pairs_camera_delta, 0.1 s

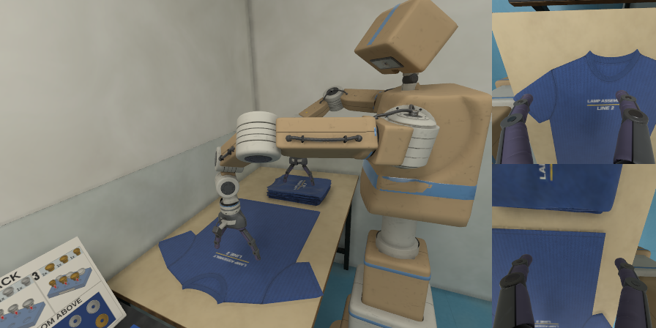R 273 91 1309, 9 95 31, 87 7 -48, 126, tips 0 -75 146, 0 74 147. L -30 274 802, 10 93 35, -88 -8 47, 126, tips 0 74 146, 0 -74 147. Base. Camera 692, -9 -95 -31

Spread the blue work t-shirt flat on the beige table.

R: position x=+0 y=+0 z=+0 thumb thumb_x=+0 thumb_y=+0 thumb_z=+0 index index_x=+0 index_y=+0 index_z=+0 | L: position x=+2 y=+13 z=-5 rotation rx=-1.8 ry=+0.6 rz=+1.1 thumb thumb_x=+0 thumb_y=+0 thumb_z=+0 index index_x=+0 index_y=+0 index_z=+0 | base forward=+0 left=+0 turn_left=+0.0
